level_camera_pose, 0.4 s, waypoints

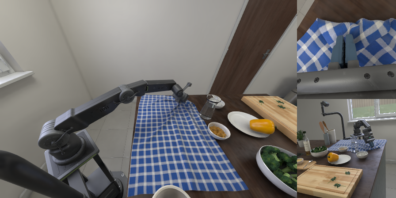R 261 460 616, 44 76 48, 74 0 -68, 3. Camera 492, 0 59 81, 100 0 0
R565615404544576548574500432003

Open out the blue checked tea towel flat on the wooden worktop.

R567611405548570553574500432004
